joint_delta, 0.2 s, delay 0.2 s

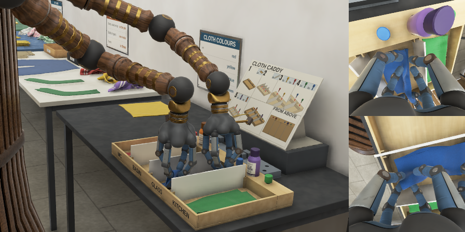R joints -70 59 106 106 -54 -90 -15, 569 -129 900, -4 7 -100, 88 -46 -7, 24, tips 0 -19 179, 37 0 179, 0 25 179, -25 0 179. L joints 18 70 -105 76 74 -56 -144, 737 -64 901, 11 -24 -96, 88 -43 21, 27, tips 0 20 179, 28 0 179, 0 -27 179, -27 0 179. Torso joints 501. Base. Camera 572 -1570 1521, -1 96 -29, 100 2 3

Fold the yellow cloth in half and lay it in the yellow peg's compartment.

R489503493514493500503501t500500500i500500500m500500500r500500500 L501511498510508497506501t500500500i500500500m500500500r501500500 B500500500
